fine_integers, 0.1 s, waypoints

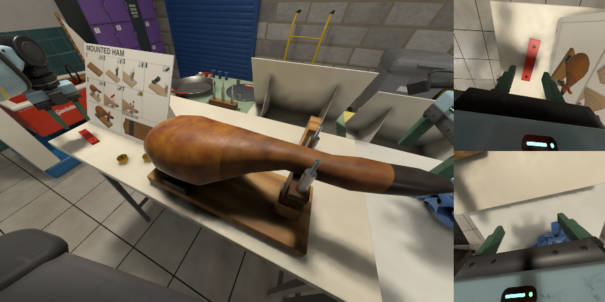R 530 -315 140, -1 0 -100, 98 -18 0, 110. L 531 645 76, 0 0 -100, 93 -37 0, 54. Base. Head 14 45. Camera 219 20 377, 69 17 -70, 25 -97 0
53002,-31489,13964,-24110,-20111,81,10951,53077,64522,7576,-26025,-17581,-33,5447,0,0,0,2479,7788

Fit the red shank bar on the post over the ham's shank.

53064,-31428,14041,-24155,-20133,57,10951,53174,64478,4245,-26034,-17661,-32,5447,8,2,0,2560,7806
